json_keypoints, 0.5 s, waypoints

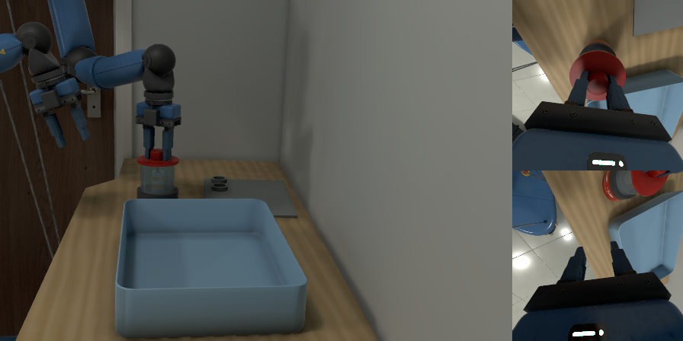R 347 -117 223, 32 12 -94, 90 27 34, 46. L 477 40 168, 0 0 -100, 100 2 0, 35. Base. Camera 1175 -1358 561, -30 92 -26, 95 32 5
{"right": {"points": [307.8, -131.3, 336.0, 316.9, -125.8, 212.0, 376.3, -108.0, 234.8]}, "left": {"points": [476.8, 40.1, 287.9, 504.5, 41.0, 167.9, 449.1, 39.7, 167.9]}, "base": [0.0, 0.0, 0.000]}

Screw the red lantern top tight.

{"right": {"points": [309.9, -131.5, 335.7, 318.8, -126.0, 211.7, 378.2, -108.1, 234.3]}, "left": {"points": [477.5, 39.6, 277.7, 496.3, 32.5, 157.6, 457.4, 48.2, 157.9]}, "base": [-0.1, 0.0, 0.000]}
